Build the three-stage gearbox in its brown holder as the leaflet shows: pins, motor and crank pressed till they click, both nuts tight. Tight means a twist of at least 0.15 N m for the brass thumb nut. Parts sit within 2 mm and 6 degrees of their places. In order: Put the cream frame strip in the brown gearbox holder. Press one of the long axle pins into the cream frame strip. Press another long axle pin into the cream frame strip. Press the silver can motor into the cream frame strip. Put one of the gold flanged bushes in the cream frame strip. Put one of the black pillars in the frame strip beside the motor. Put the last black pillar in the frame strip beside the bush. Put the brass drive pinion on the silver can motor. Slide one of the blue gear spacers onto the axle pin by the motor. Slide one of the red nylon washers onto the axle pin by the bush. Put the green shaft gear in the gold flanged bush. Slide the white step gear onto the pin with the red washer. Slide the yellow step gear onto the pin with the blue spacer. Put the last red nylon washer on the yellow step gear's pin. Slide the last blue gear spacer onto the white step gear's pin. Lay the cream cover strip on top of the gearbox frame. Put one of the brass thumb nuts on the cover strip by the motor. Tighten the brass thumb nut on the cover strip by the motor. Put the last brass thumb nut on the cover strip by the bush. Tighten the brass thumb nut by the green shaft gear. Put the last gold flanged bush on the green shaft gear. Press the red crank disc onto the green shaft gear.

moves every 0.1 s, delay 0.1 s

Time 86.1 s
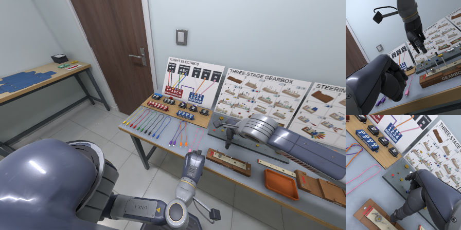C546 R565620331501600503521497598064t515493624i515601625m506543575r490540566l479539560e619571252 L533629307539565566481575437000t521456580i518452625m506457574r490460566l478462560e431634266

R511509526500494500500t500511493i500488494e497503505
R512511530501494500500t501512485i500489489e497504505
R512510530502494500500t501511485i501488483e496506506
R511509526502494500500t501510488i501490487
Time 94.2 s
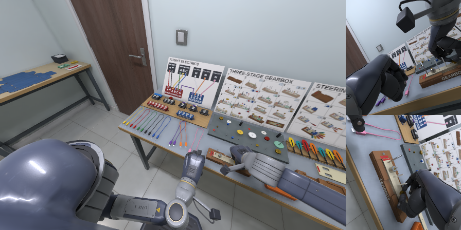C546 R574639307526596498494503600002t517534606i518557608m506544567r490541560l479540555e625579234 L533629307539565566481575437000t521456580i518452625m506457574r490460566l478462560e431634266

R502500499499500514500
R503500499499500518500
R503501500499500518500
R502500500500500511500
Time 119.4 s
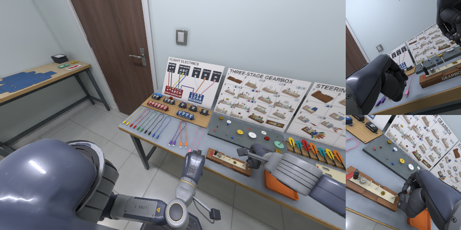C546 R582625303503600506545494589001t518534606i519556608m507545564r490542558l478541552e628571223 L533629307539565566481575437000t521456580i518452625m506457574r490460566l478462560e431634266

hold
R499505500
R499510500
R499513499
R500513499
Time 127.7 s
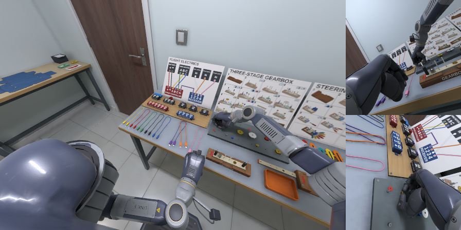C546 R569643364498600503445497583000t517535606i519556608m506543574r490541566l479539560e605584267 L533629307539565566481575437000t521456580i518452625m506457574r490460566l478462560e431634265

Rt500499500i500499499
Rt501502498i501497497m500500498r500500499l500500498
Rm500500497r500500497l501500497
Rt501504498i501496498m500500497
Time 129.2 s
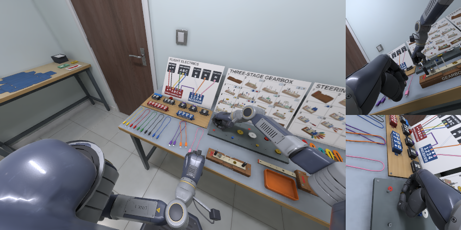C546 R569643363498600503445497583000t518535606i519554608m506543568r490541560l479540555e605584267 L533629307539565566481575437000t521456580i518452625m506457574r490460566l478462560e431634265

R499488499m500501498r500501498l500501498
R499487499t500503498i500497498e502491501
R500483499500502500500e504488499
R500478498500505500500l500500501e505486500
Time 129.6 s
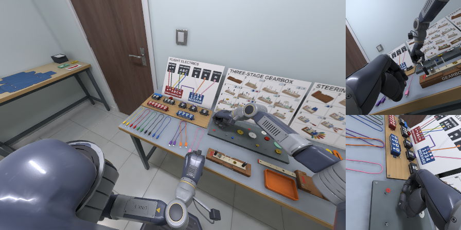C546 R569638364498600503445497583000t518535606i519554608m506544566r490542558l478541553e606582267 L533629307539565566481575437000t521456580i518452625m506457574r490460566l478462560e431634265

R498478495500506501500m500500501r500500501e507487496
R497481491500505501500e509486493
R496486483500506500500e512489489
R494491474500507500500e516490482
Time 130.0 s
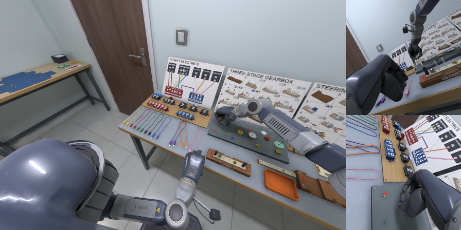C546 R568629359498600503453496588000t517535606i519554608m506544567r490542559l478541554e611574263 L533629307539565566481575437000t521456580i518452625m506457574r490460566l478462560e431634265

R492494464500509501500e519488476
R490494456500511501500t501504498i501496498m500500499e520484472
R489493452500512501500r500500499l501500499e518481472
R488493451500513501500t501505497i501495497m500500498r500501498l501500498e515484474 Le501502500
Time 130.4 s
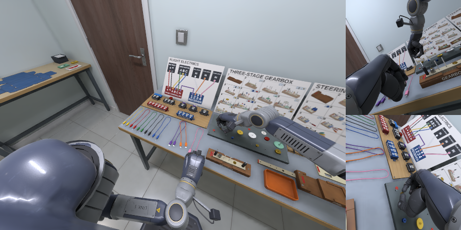C546 R564626342498600504467495594000t518535606i519554608m506544566r490542559l478541554e619567252 L533629307539565566481575437000t521456580i518452625m506457574r490460566l478462560e431634266

R488495451499513501500t500506497m500501497r500501497l500501498e512490476
R488496453499512501500t500507497i501494497
R489498459499511501500l500501499
R491500466499509501500
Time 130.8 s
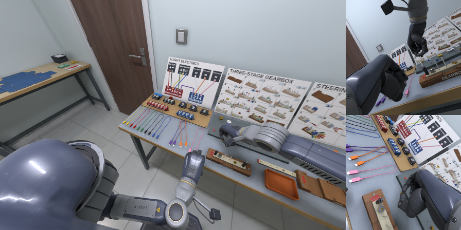C546 R560624322497600505485495599000t517535606i519554608m506545563r490543557l478542552e624565242 L533629307539565566481575437000t521456580i518452625m506457574r490460566l478462560e431634266

R493505476499507500500
R495510484499506500500e501506498
R497514491t501505497i501495497r500500499
R499515496t501503498i501496498
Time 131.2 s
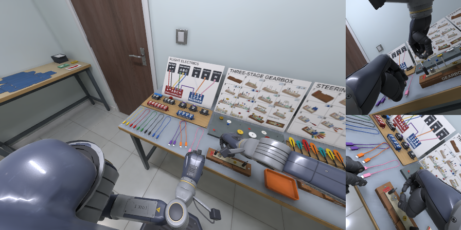C546 R558628315497600504494496600000t517535606i519554608m506545563r490543556l478542551e625568239 L533629307539565566481575437000t521456580i518452625m506457574r490460566l478462560e431634266

R499509499i500497498m500499501r500500501l500499501
Rm500499502r500499502l501499502
Rm500499503
Rr500499502
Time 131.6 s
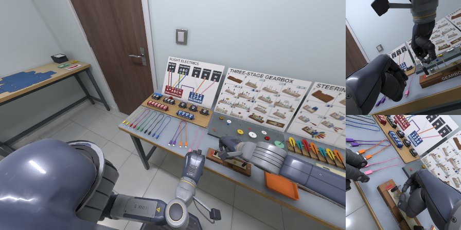C546 R558630315497600504494496600000t518535606i519554608m506544565r490542558l479541553e624570239 L533628307539565566481575437000t521456580i518452625m506457574r490460566l478462560e431634266

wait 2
R499502500
R499505500
R499505500
R500503499
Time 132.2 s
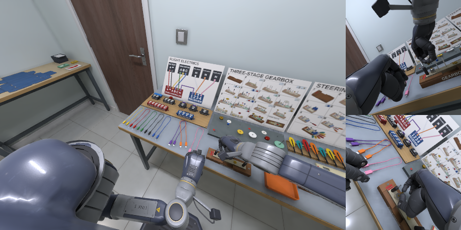C546 R558632315497600504493496600000t518535606i519554608m506544566r490542559l479541553e624571240 L533628307539565566481575437000t521456580i518452625m506457574r490460566l478462560e431634266

hold
R499501498
hold
R500500499
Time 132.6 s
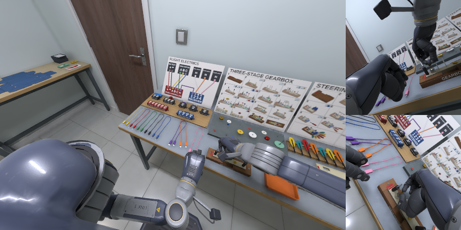C546 R558633315497600504494496600000t518535606i519554608m506544566r490542559l479541553e624571239 L533628307539565566481575437000t521456580i518452625m506457574r490460566l478462560e431634266

R500500500
R500500500
hold
R499500501
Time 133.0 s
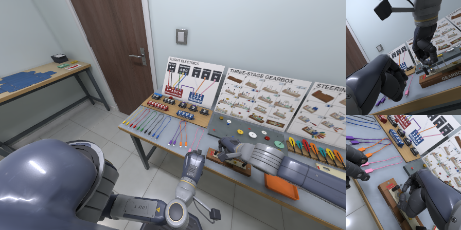C546 R558633315497600504494496600000t518535606i519554608m506544566r490542559l479541553e624571239 L533628307539565566481575437000t521456580i518452625m506457574r490460566l478462560e431634266

hold
R498499500
R498499499
R498499498
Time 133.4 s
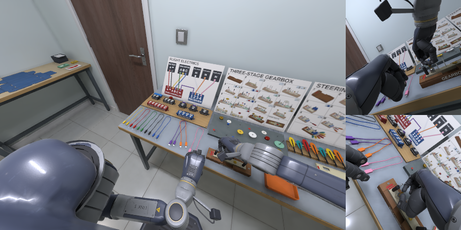C546 R558633315497600504494496600000t518535606i519554608m506544566r490542559l479541553e624572240 L533628307539565566481575437000t521456580i518452625m506457574r490460566l478462560e431634266

R499499498
hold
R500500499
R500501500
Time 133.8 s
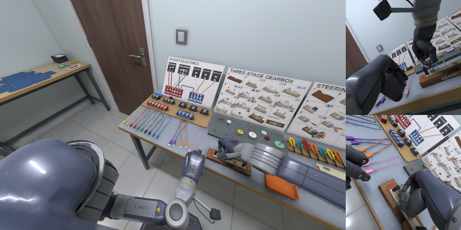C546 R558633315497600504493496600000t518535606i519554608m506544566r490542559l479541553e624572240 L533628307539565566481575437000t521456580i518452625m506457574r490460566l478462560e431634266

R500501500
hold
hold
R500502499
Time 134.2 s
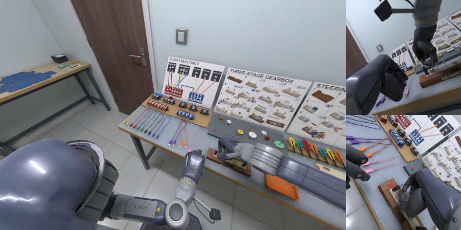C546 R558633315497600504494496600000t518535606i519554608m506544566r490542559l479541553e624572240 L533628307539565566481575437000t521456580i518452625m506457574r490460566l478462560e431634266

R500504499
R499503499t499503499m500500501l500499501
R499502500
hold
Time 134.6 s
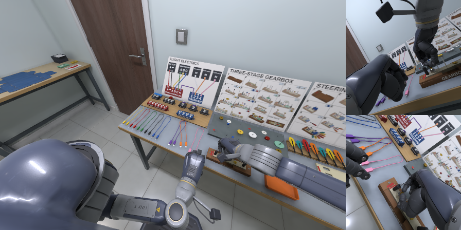C546 R558634315497600504494496600000t517535606i519554608m506544566r490542559l479541554e624573239 L533628307539565566481575437000t521456580i518452625m506457574r490460566l478462560e431634266

R499500499
R499500499
hold
Rt500502499i500498499
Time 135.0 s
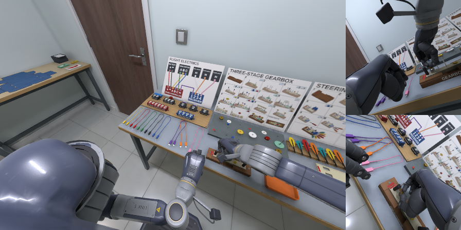C546 R558635315497600504494496600000t517535606i519554608m506544567r490542559l478540554e624573239 L533628307539565566481575437000t521456580i518452625m506457574r490460566l478462560e431634266

Rt500501500i500499500
Rt500499500i500501500
Rt500497500i500502500
Rt500496501i499504500
Rt500493501i499510500m500500502r500500502l500500501
Rt501497500m500499503r500499504l500500502
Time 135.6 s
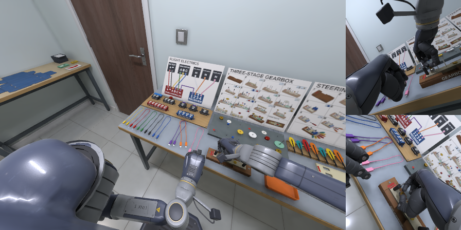C546 R558635315497600504494496600006t517531607i518559608m506544567r490541560l478540554e624573239 L533628307539565566481575437000t521456580i518452625m506457574r490460566l478462560e431634266

Rm500500505r500499505
Ri500502500m500500505r500499504l500500502
hold
Rm500500502r500500502l500500502
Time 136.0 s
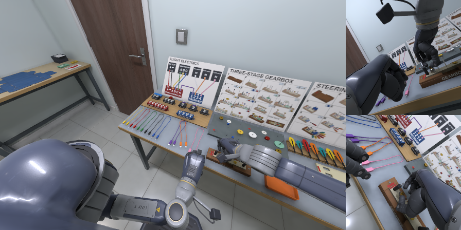C546 R558635315497600504494496600010t517529606i518565608m506543573r490540565l478540557e624573239 L533628307539565566481575437000t521456580i518452625m506457574r490460566l478462560e431634266

hold
R499498499m500500501
R499491499l501500501e500493501
R500483500e501485501
R500478500e500485501
R501478501500501500500l500499501e501486500
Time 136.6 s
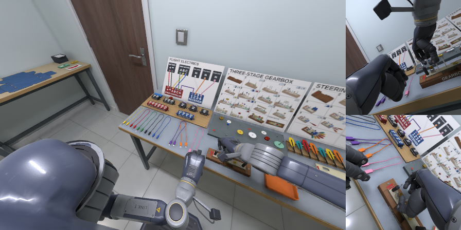C546 R558631315497600504494496600010t517529606i518565608m506543574r490540566l479540559e624569240 L533629307539565566481575437000t521456580i518452625m506457574r490460566l478462560e431634266

R505483505500502500500e500489501
R510490510500504500500e500491502
R517497517500506499500
R522502523500508499500
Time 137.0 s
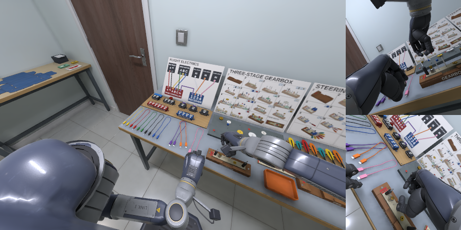C546 R562624318497600504498496600010t517529606i518565608m506543574r490540566l478539559e624565240 L533629307539565566481575437000t521456580i518452625m506457574r490460566l478462560e431634266

R529504529500510499500
R533505533500511499500e495502512
R531505532500511499500e495500513
R528505528500510499500e494502514
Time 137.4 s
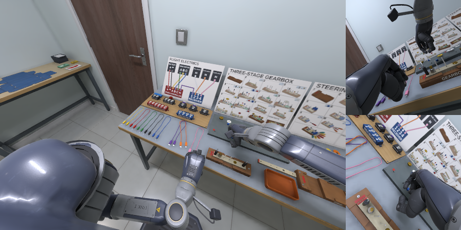C546 R575627332499600503513497599010t517529606i518565608m506543574r490540566l478539559e623566245 L533629307539565566481575437000t521456580i518452625m506457574r490460566l478462560e431634266

R522505522500508499500e495505511
R516505517501506499500e496503509
R511508512501505499500e496505508
R508512508500505499500e497508506
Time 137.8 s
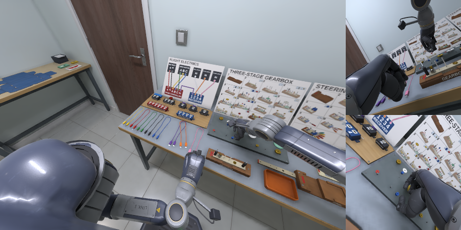C546 R584630341500600503524497597010t517529606i518565608m506543574r490540566l478539559e621568249 L533629307539565566481575437000t521456580i518452625m506457574r490460566l478462560e431634266

R505515505e497509505
R502516502500502500500
R500510500
R499503499
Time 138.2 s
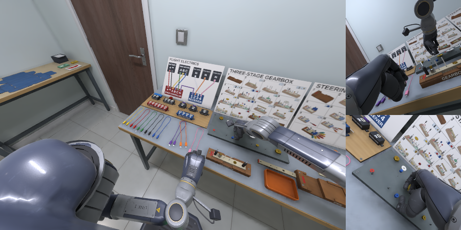C546 R586636343501600503528497596010t517529606i518565608m506543574r490540566l478539559e620572250 L533629307539565566481575437000t521456580i518452625m506457574r490460566l478462560e431634266

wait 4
R499499500
R499498500
hold
hold
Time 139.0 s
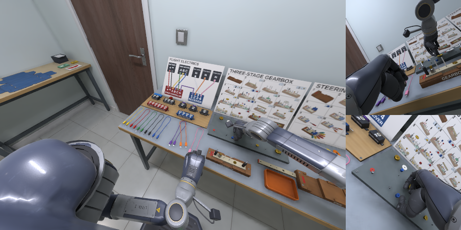C546 R586636343501600503528497596010t517529606i518565608m506543574r490540566l478539559e620572250 L533629307539565566481575437000t521456580i518452625m506457574r490460566l478462560e431634266

hold
R499506499
R499512499
R499513499
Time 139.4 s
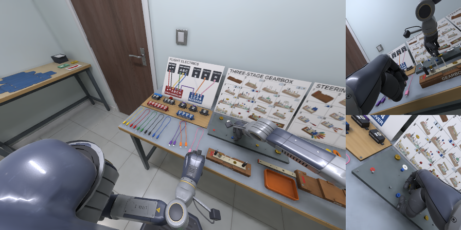C546 R586639343501600503528497596010t517529606i518565608m506543574r490540566l478539559e620573250 L533629307539565566481575437000t521456580i518452625m506457574r490460566l478462560e431634266

R499511499
R500508499
R500505499
hold
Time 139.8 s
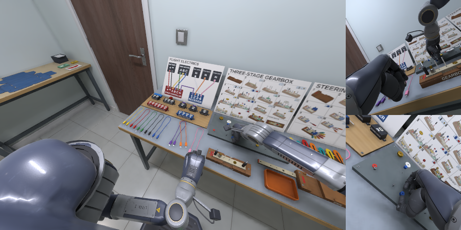C546 R586643343501600503528497596010t517529606i518565608m506543574r490540566l478539559e619576250 L533629307539565566481575437000t521456580i518452625m506457574r490460566l478462560e431634266

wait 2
Rt500505500i500495500
hold
Ri500495500
Ri501494500
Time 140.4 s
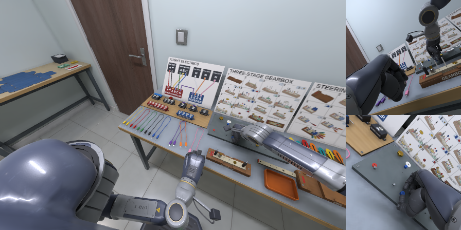C546 R586643343501600503528497596004t518533606i518561608m507543574r490540566l478539559e619576250 L533629307539565566481575437000t521456580i518452625m506457574r490460566l478462560e431634266

Rt500501500i501494500
Rt500501500i501494500
Rt500499499i500499498
R499500499t500502498i500498497m500500498r500500498l500500498
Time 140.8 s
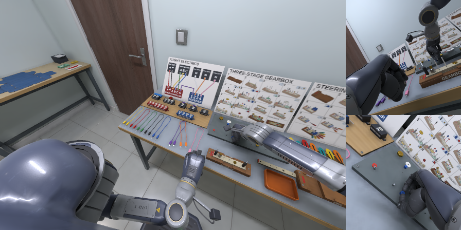C546 R586642343501600503528497596001t517534607i519556609m507543574r490540566l478539559e619576250 L533629307539565566481575437000t521456580i518452625m506457574r490460566l478462560e431634266

Rm500500497r500500497l501500497
Rt501504498i501497499
Ri501496499m500500497r500500497l501501497
Rt501504499i501495499m500500497r500500497
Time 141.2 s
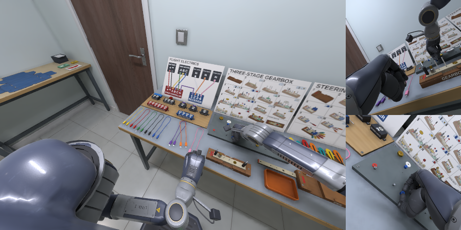C546 R586643343501600503528497596001t518535606i519557607m507544571r490540563l479539557e619576250 L533629307539565566481575437000t521456580i518452625m506457574r490460566l478462560e431634266

Rm500500497l500500498
R499498499m500500497r500500497l500500498
R499494499e501494500
R500491500t500505498i501495498m500500497r500501497l500501498e501491501
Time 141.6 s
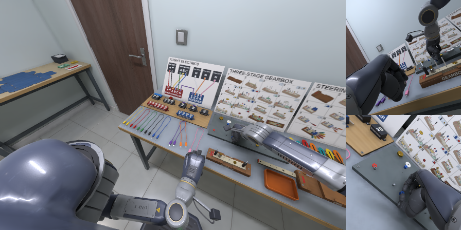C546 R585642343501600503528497596000t518534606i519556608m507544568r490540560l479540554e619575250 L533629307539565566481575437000t521456580i518452625m506457574r490460566l478462560e431634266

R499490500
R499487499m500500497r500501498l500501498
R500482499
R499480498
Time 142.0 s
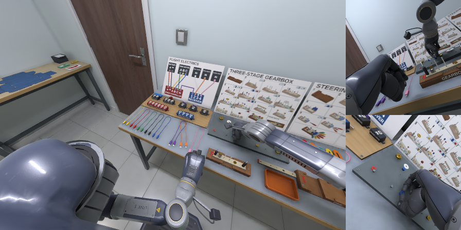C546 R586637343501600503528497596000t518534606i519556609m507544565r491541557l479541552e620571250 L533629307539565566481575437000t521456580i518452625m506457574r490460566l478462560e431634266

R497480497i500495497m500501498r499501499l500501499
R495483494500499500500
R492487490e503492495
R488490483e504491493
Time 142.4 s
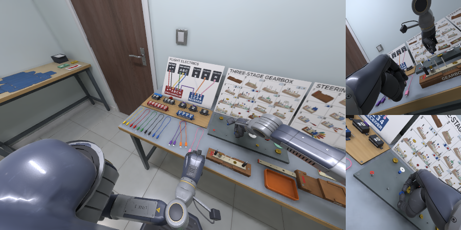C546 R584629341501600503527497596001t518534606i519556609m507545563r490542556l478542551e621568249 L533629307539565566481575437000t521456580i518452625m506457574r490460566l478462560e431634266

R483492476500499501500e504495491
R478492471e506497488
R475492466e504496491
R474494464500499500500e503496491
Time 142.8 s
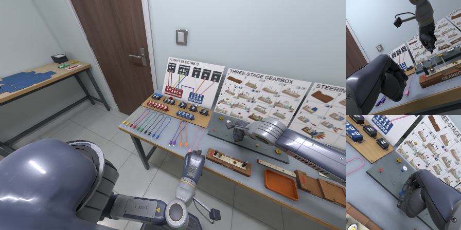C546 R576626331500600504527496596001t518534606i519556609m507545562r490542556l478542551e623565244 L533629307539565566481575437000t521456580i518452625m506457574r490460566l478462560e431634266

R474495465500499501500e503498493
R476498469500499501500
R481500475
R486503482
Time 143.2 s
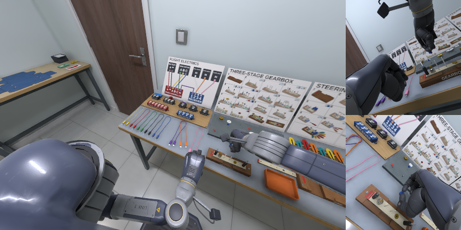C546 R566624317499600505525496597001t518534607i519556609m507545562r490542556l478542551e624565242 L533628307539565566481575437000t521456580i518452625m506457574r490460566l478462560e431634266

R491508488
R495507494
R498503498
hold
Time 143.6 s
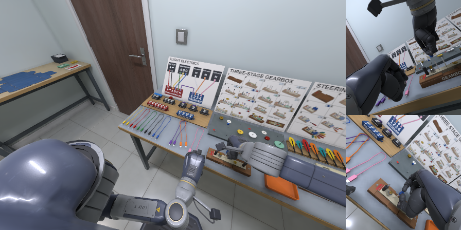C546 R563626312499600504525496597001t518534607i519556609m507545562r490542556l478542551e624568242 L533628307539565566481575437000t521456580i518452625m506457574r490460566l478462560e431634266

hold
R500505499499500504500
R501509499498500507500
R501508499499500506500e503504490
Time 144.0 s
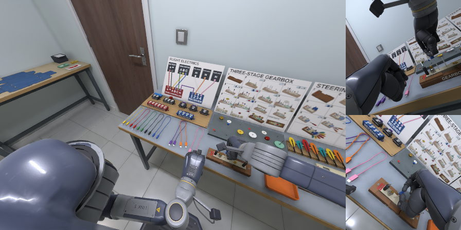C546 R563628312494600503525499597001t518534607i519556609m507545562r490542556l478542551e624570240 L533628307539565566481575437000t521456580i518452625m506457574r490460566l478462560e431634266

R500504499e501500496
R499502499500500501500e500503498
R499502499e500502499
R499501500e500502500
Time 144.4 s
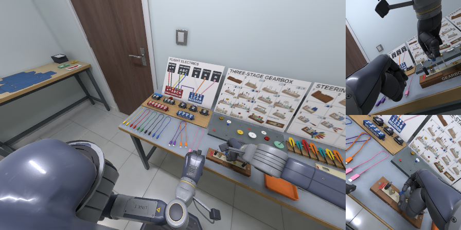C546 R563631312491600502525500597001t518534607i519556609m507545562r490542556l478542551e625571239 L533629307539565566481575437000t521456580i518452625m506457574r490460566l478462560e431634266

Re500500501
hold
hold
R499504499
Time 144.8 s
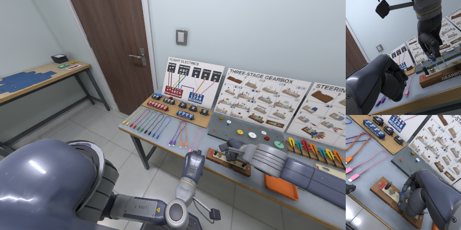C546 R563631312491600502525500597001t518534607i519556609m507545562r490542556l478542551e625571239 L533629307539565566481575437000t521456580i518452625m506457574r490460566l478462560e431634266

R499509499
R499510499
R500510499
R500511499
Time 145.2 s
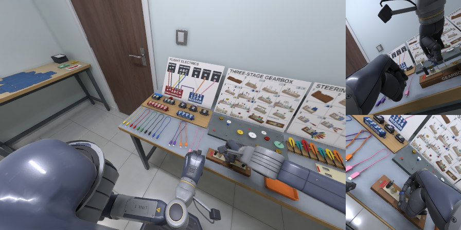C546 R563635312491600502525500597001t518534607i519556609m507545562r490542556l478542551e624574239 L533629307539565566481575437000t521456580i518452625m506457574r490460566l478462560e431634266

R499510499
R499507500
R499505500
hold
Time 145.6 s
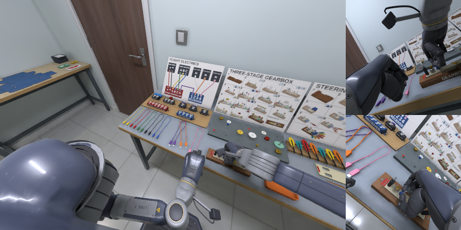C546 R563639312491600502525500597001t518534607i519556609m507545562r490542556l478542551e624576239 L533629307539565566481575437000t521456580i518452625m506457574r490460566l478462560e431634266

hold
hold
Rt500503499i500497499
Rt500499500i500499500
Rt500498500i500502500
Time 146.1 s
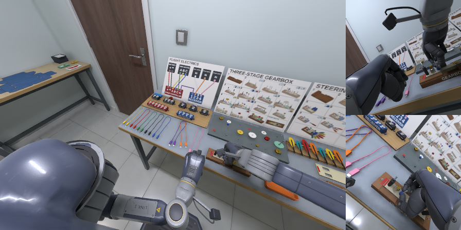C546 R563639312491600502525500597001t518534607i518555609m507545562r490542556l478542551e624577238 L533629307539565566481575437000t521456580i518452625m506457574r490460566l478462560e431634266

Rt500497501i500503500
Rt500495500i499507500m500500501r500500501l500500501
Rt500493501i499510500m500499506r500499504l500498504
Rt500496500i499508499m500500507l500499503
